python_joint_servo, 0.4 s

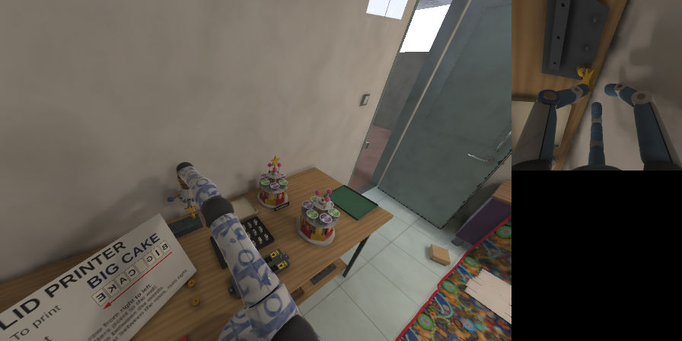R joints -4 67 4 33 -1 62 15, 780 80 125, 30 7 -95, 95 -16 28, 28, tips 0 -22 147, 19 11 147, -19 11 147. Torso joints 524. Base. Camera 17 107 769, 72 -42 -55, -50 -87 0
arm.servo_j([-0.078, 1.162, 0.063, 0.583, -0.018, 1.090, 0.256])
arm.gripper.move(0.028)
arm.move_thumb(0.000, -0.022, 0.147)
arm.move_index(0.019, 0.011, 0.147)
arm.move_middle(-0.019, 0.011, 0.147)
torso.move(0.524)
base.move(0.000, 0.000, 0.000)

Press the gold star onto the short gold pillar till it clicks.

arm.servo_j([-0.074, 1.162, 0.066, 0.680, -0.015, 0.991, 0.247])
